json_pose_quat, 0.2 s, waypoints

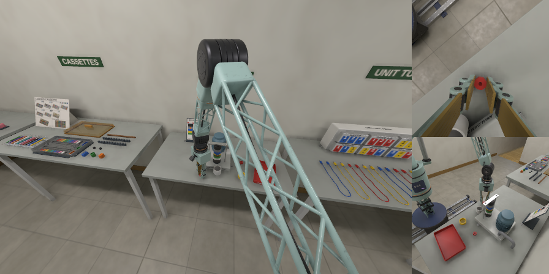R 718 366 28, 0 0 -100, 72 69 0, 27. Camera 66 224 834, 80 13 -58, 16 -99 0
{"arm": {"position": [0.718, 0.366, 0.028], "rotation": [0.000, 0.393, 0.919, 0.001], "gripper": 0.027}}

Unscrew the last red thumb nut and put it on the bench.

{"arm": {"rotation": [0.000, 0.392, 0.920, 0.001], "gripper": 0.033}}
